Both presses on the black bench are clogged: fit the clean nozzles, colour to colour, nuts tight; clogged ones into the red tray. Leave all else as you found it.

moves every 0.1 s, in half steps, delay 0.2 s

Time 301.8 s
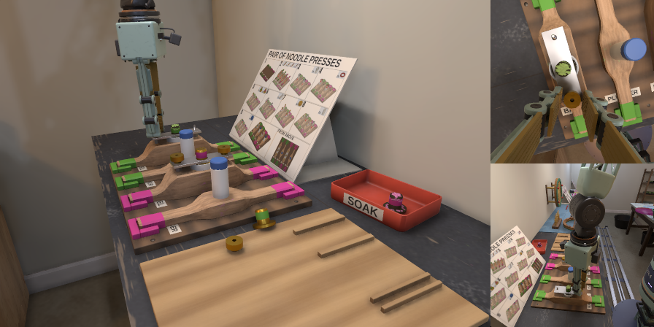C522 R438562462500600500487500401035e410367434

R500500500500578500500
R500500500500578500500
R500500500500572500500
R500500500500564500500
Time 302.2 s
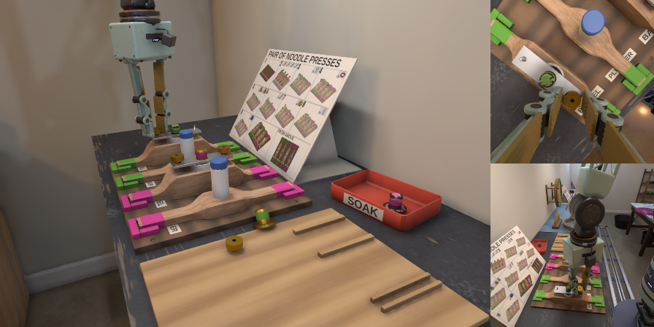C522 R438562462500600500433500426035e410367435

R500500500500542500500
R500500500500516500500
hold
R500500500500498500481
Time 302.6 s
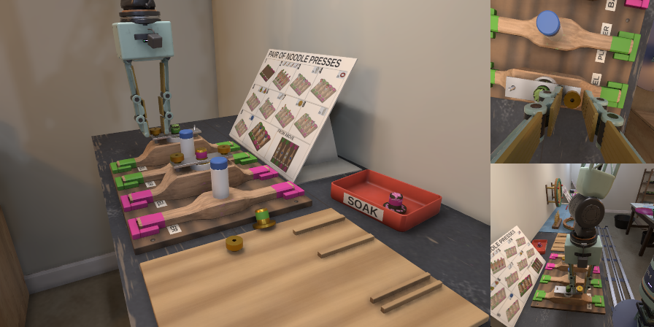C522 R438562462500600500409500458035e410367435

hold
hold
hold
hold
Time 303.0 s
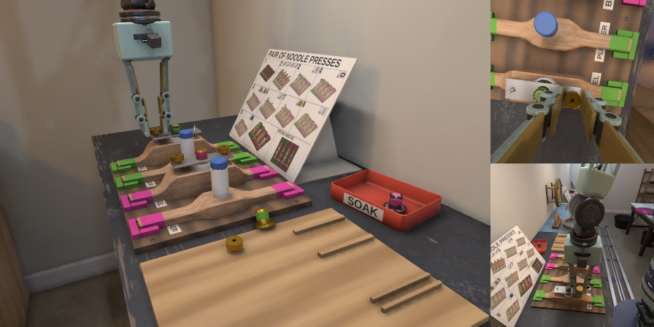C522 R438562462500600500409500458025e410367435

hold
R500500500500474500500
R500500500500448500500
R500500500500432500500
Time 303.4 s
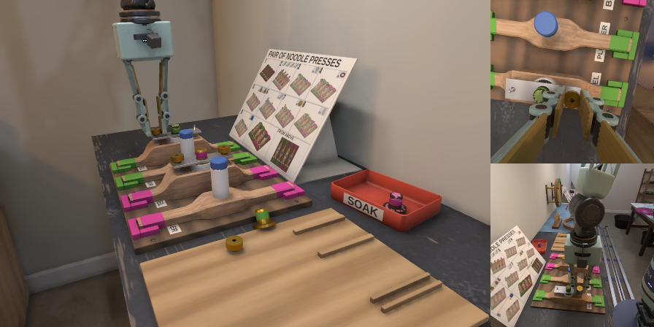C522 R438562462500600500413500451025e410367435

R500500500500426500500
R500500500500422500500
R500500500500422500500
R500500500500422500500
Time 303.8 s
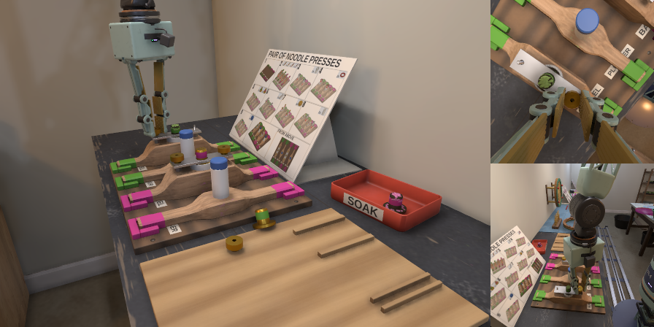C522 R438562462500600500453500412025e410367435

R500500500500422500500
R500500500500422500500
R500500500500422500500
R500500500500422500500
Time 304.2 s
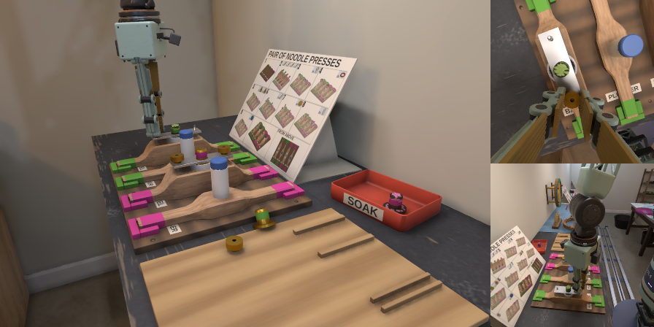C522 R438562462500600500511500401025e410366434

R500500500500422500500
R500500500500420500500
R500500500500422500500
R500500500500422500500
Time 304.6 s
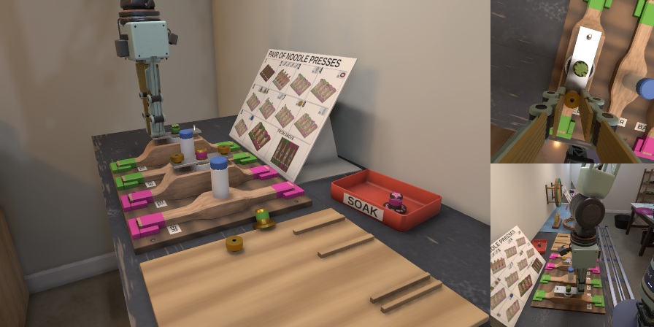C522 R438562462500600500566500425025e410366434

R500500500500422500500
R500500500500422500500
R500500500500422500500
R500500500500422500500
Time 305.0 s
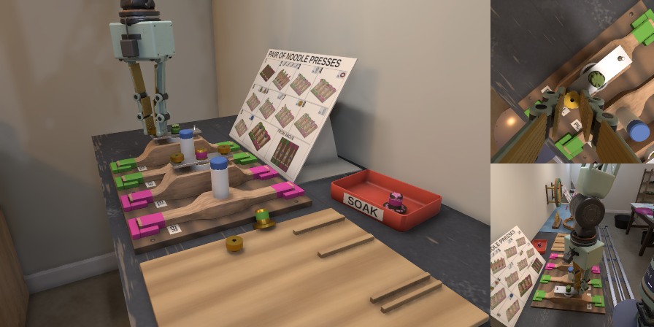C522 R438562462500600500597500476025e410366434

R500500500500422500500
R500500500500422500500
R500500500500420500500
R500500500500420500500
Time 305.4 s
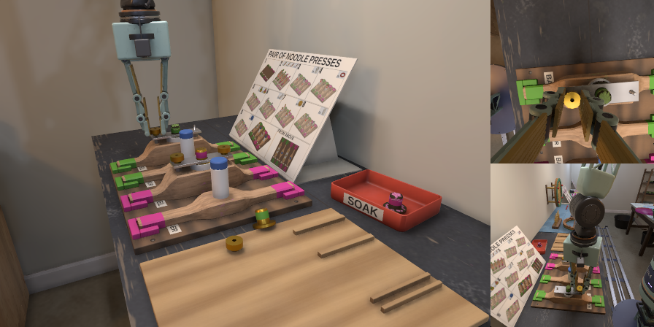C522 R438562462500600500593500536025e410366434

R500500500500422500500
R500500500500422500500
R500500500500422500500
R500500500500422500500
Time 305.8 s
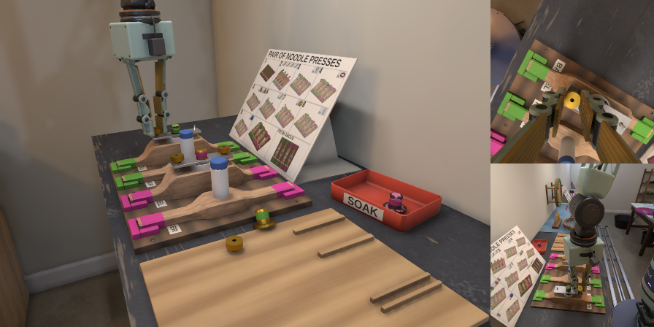C522 R438562462500600500555500583025e410366434

R500500500500422500500
R500500500500422500500
R500500500500422500500
R500500500500430500500
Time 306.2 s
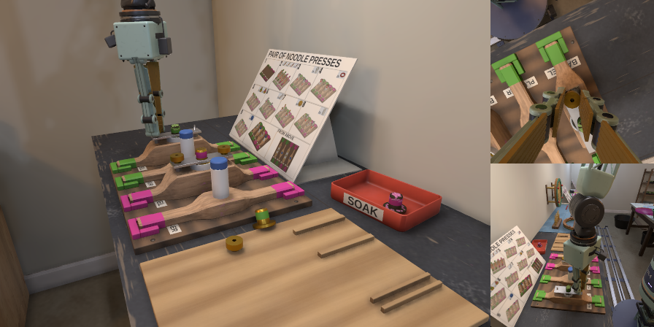C522 R438562462500600500498500600025e410366434

R500500500500442500510
R500500500500466500500
hold
R500498500500500500500
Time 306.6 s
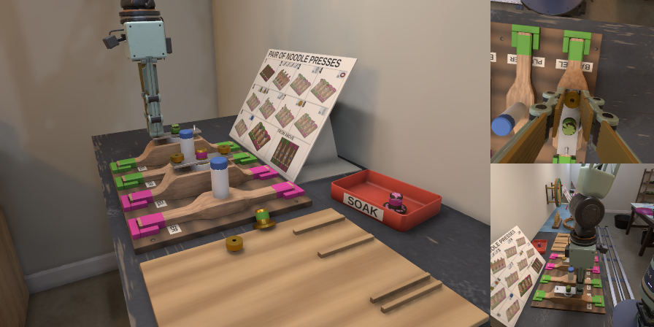C522 R438562462500600500457500590035e410367434

R500500500500504500500
R500500500500526500500
R502500500500550500500
R500500500500568500500
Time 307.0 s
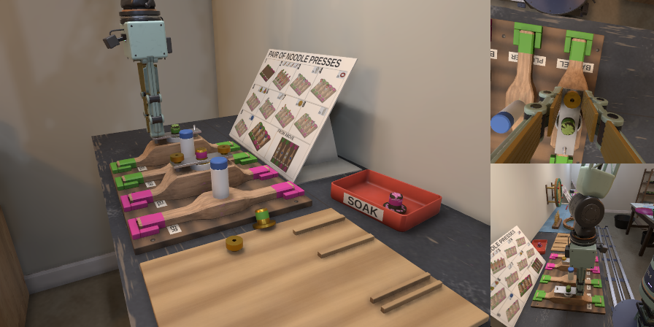C522 R438562462500600500464500593035e410366434

R500500500500576500500
R500500500500578500500
R500500500500578500500
R500500500500578500500
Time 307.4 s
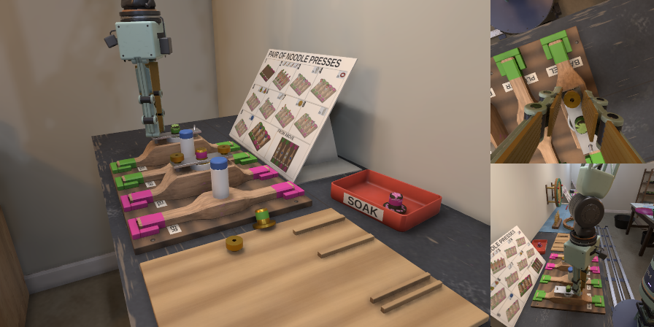C522 R438562462500600500519500598035e410366434

R500500500500578500500
R500500500500578500500
R500500500500578500500
R500500500500578500500
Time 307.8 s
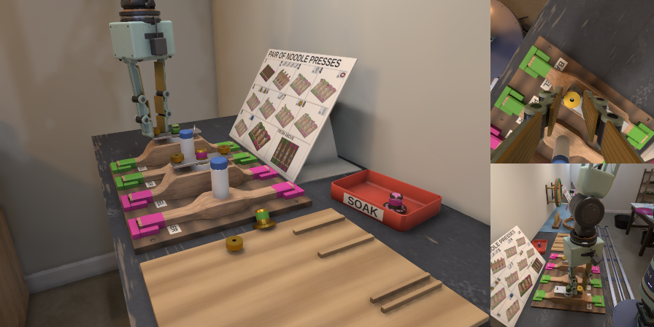C522 R438562462500600500572500570035e410366434

R500500500500578500500
R500500500500578500500
R500500500500578500500
R500500500500578500500
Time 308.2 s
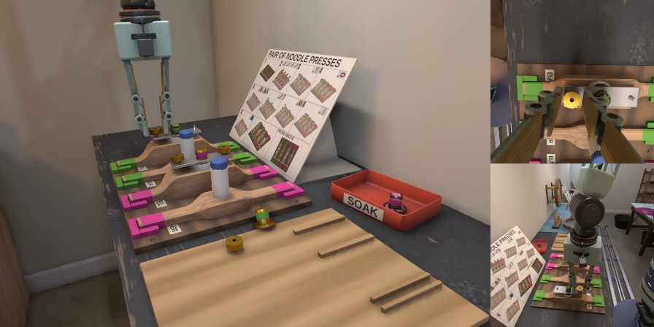C522 R438562462500600500599500516035e410366434

R500500500500578500500
R500500500500580500500
R500500500500580500500
R500500500500578502500
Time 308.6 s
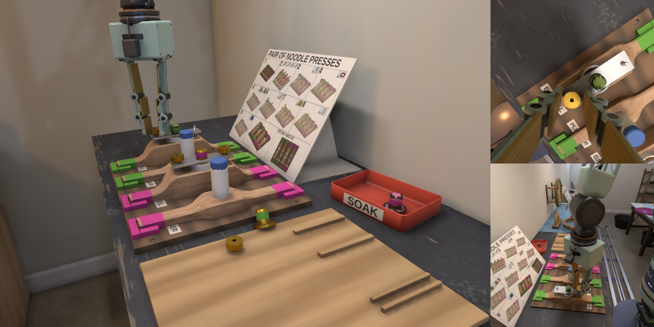C522 R438562462500600500590500456035e409366434

R500500500500578502500
R500500500500578500500
R500500500500578500500
R500500500500578500500
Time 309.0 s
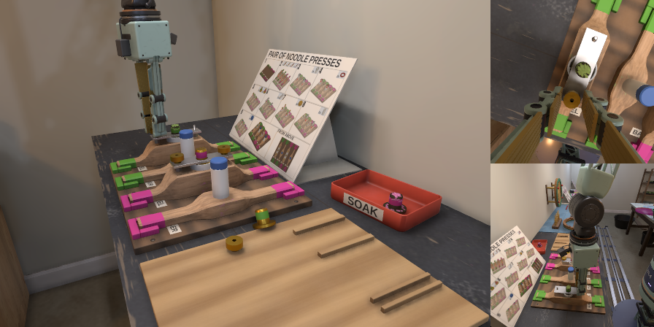C522 R438562462500600500549500413035e410366434

R500500500500578500500
R498500500500578500500
R500500500500578500500
R500500500500578500500
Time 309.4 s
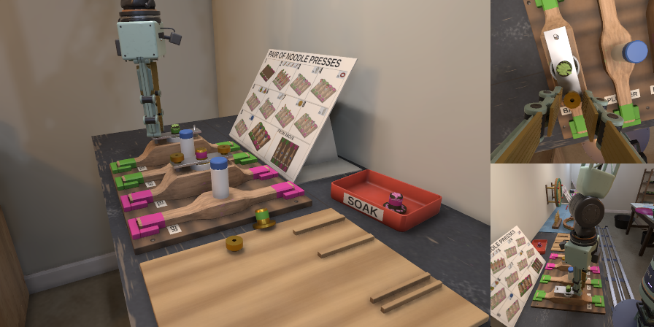C522 R438562462500600500490500400035e410366434

R500500500500578500500
R500500500500578500500
R500500500500576500500
R500500500500570500500
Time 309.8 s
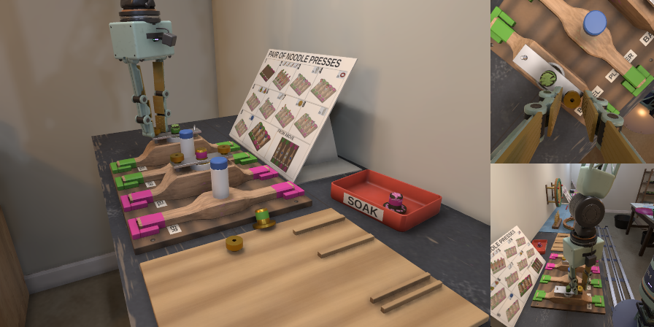C522 R438562462500600500435500424035e410366434

R500500500500558500500
R500500500500534500500
hold
hold
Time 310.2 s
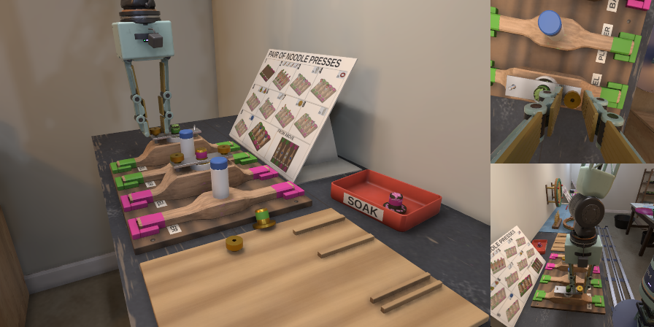C522 R438562462500600500409500458035e410366434

R500500500500500500481
R500500500500500500500
hold
hold
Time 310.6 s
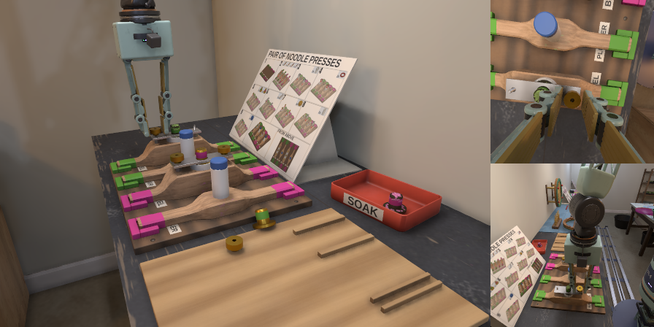C522 R438562462500600500409500458025e410366434

hold
hold
R500500500500474500500
R500500500500446500500
R500500500500430500500
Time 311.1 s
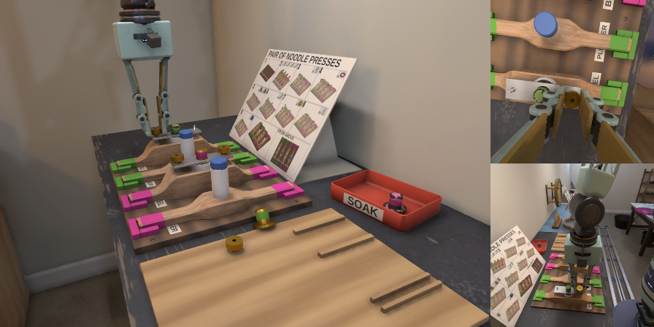C522 R438562462500600500410500456025e410366434

R500500500500422500500
R500500500500420500500
R500500500500420500500
R500500500500420500500
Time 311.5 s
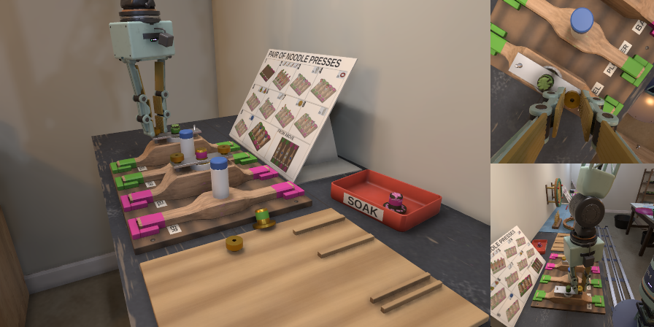C522 R438562462500600500447500415025e410366434

R500500500500420500500
R500500500500420500500
R500500500500418500500
R500500500500418500500
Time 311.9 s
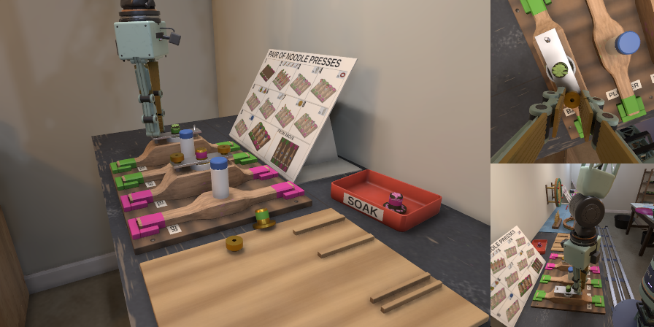C522 R438562462500600500507500400025e410366434

R500500500500420500500
R500500500500420500500
R500500500500420500500
R500500500500420500500
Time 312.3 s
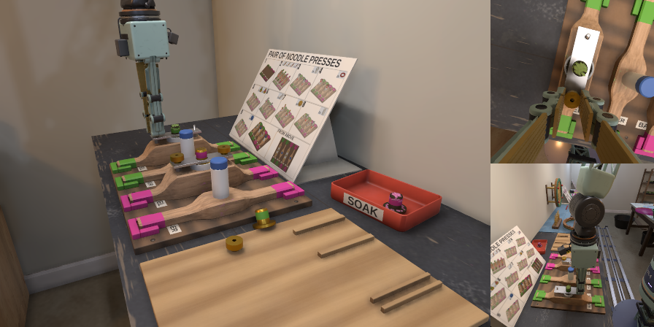C522 R438562462500600500564500423025e410366434

R500500500500420500500
R500500500500420500500
R500500500500420500500
R500500500500418500500
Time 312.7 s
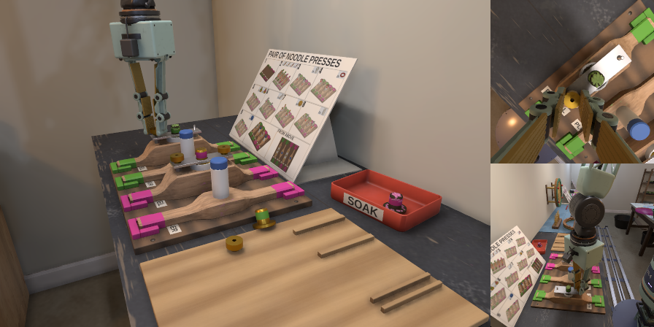C522 R438562462500600500597500475025e410366434

R500500500500418500500
R500500500500420500500
R500500500500420500500
R500500500500420500500
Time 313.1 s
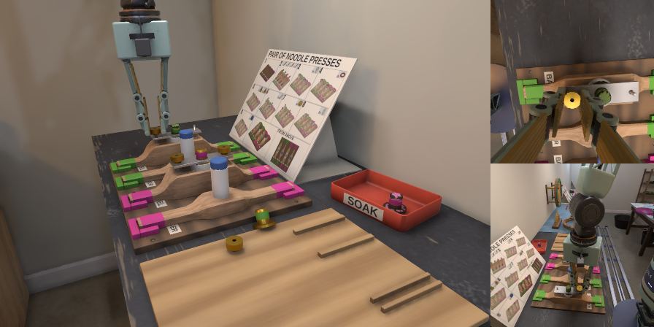C522 R438562462500600500593500537025e410366434

R500500500500420500500
R500500500500420500500
R500500500500420500500
R500500500500428500500
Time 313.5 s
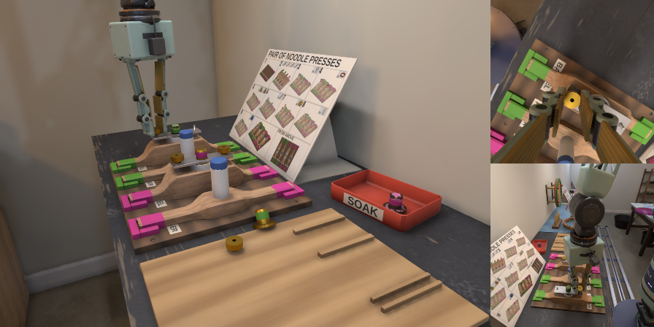C522 R438562462500600500554500584025e409366434

R500500500500440500500
R500498500500464500500
R500496500
R500492500
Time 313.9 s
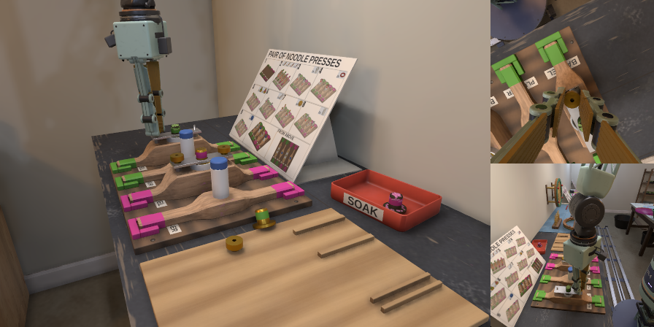C522 R438562462500600500506500600025e409366434

R500488500
R500486500
R502486500
hold
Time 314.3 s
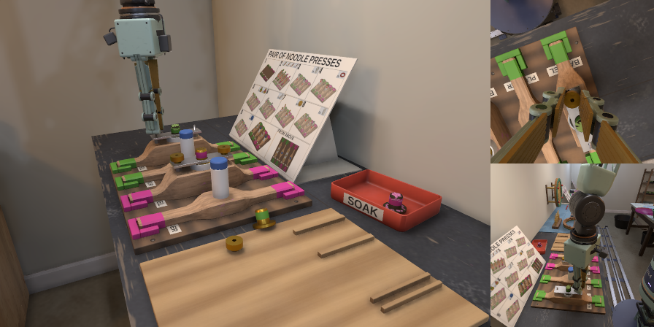C522 R438560462500600500504500600025e408365433

R500498500
hold
hold
R503478490500504500500
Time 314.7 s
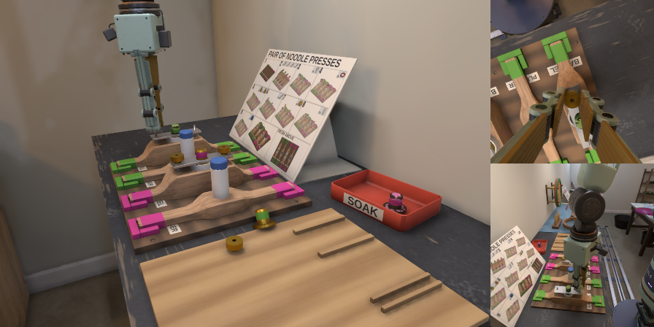C522 R438559462500600500505500600025e407364432

R508460475500510500500
R518462446500526500500
R530482423500544500500
R534494410498560502500
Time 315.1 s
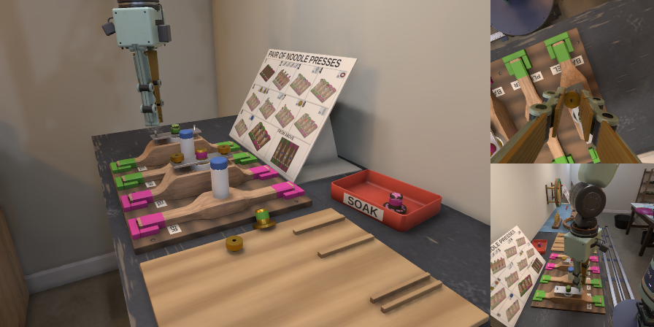C522 R439553458500600500511500599025e405359424

R534496408498570500500
R534502410496574499500
R534504408494574499500
R534506410494574499500
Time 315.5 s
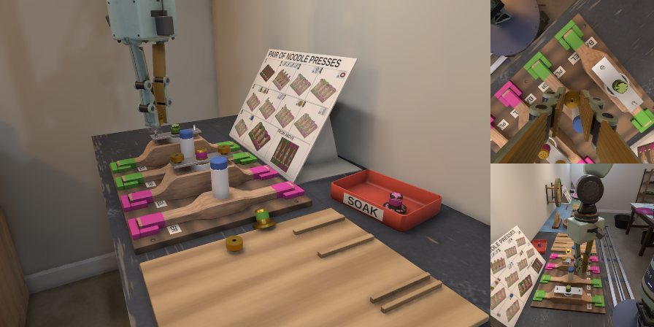C522 R447551439499600502555499583025e411357411

R532508408494574499500
R532510408494574499500
R534512410496574499500
R534512410496574499500
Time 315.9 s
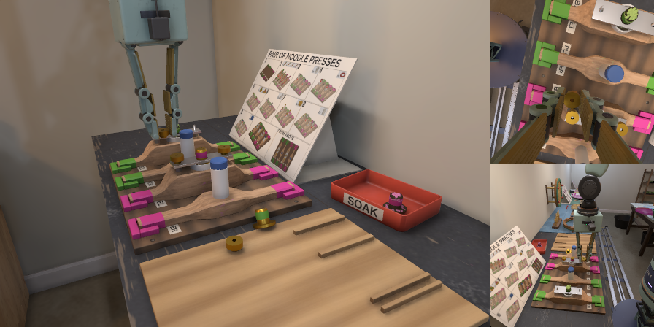C522 R454553419499600502592500540025e418358399

R534514408494574499500
R534518410494574499500
R534520410494574499500
R534522410494574499500
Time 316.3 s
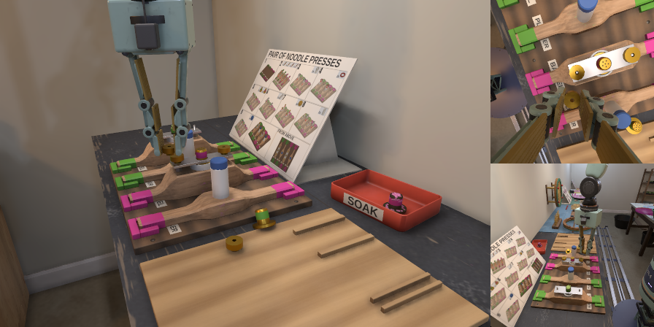C522 R461556399499600502599501484025e426360386

R534524410494574499500
R533530412494576499500
R533534414496576499500
R530540418496572499500
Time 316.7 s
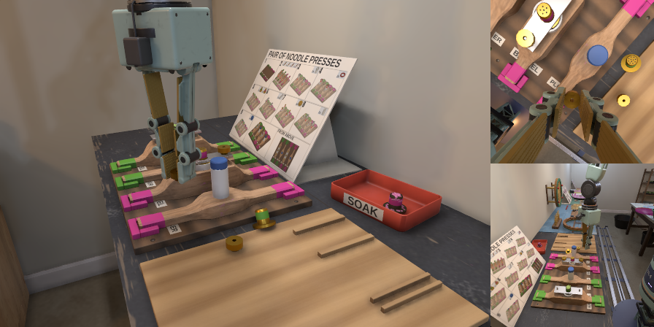C522 R469561379499600502574502433025e434365373

R528548421494566499500
R521562440494548497500
R516568460496530497500
R507558481496514497500
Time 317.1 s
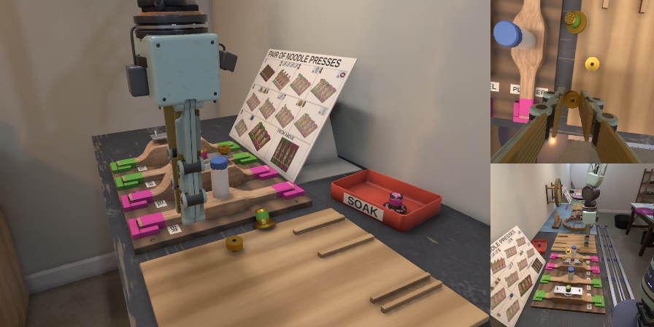C522 R475570362499600502531502405025e446374361

R501540494
R500520502
R500506502498500500500
hold
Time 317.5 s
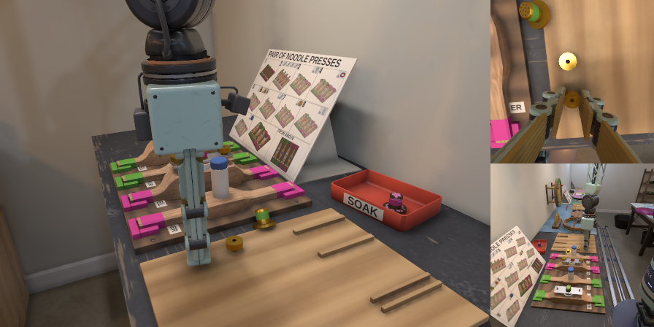C522 R476581358500600500522500402025e454381360

hold
R500502498500500500516
hold
hold
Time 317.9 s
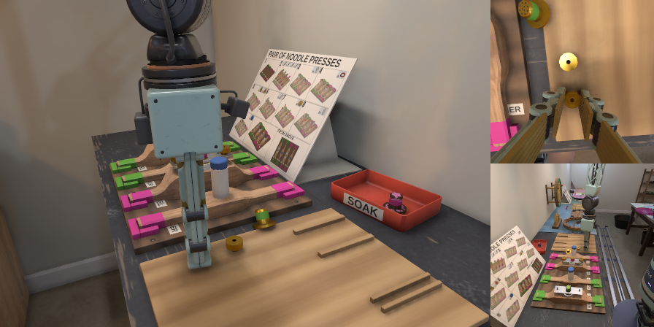C522 R476581358500600500522500402025e454381360

hold
hold
hold
R500476502
R499448504
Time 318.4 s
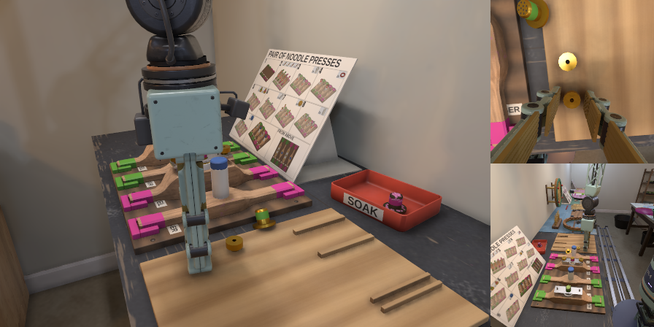C522 R476582358500600500522500402041e454381360

R495424518500498500500
R491416535
R485418558500496502500
R481428576500494502500
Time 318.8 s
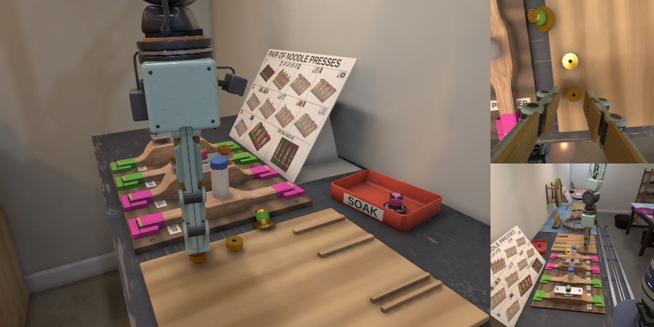C522 R476569361500600500523500403041e441369364

R481444590502494502500
R476454595502494502500
R475466599502494502500
R475472603504494503500
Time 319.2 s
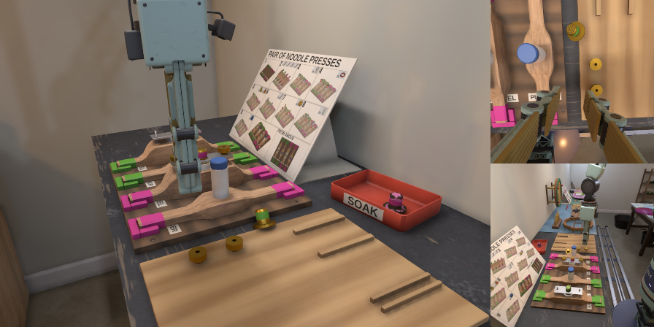C522 R472554378501600499526499403041e426359377

R474478605504494503500
R474482605506494503500
R472488607506492503500
R472490605506492503500
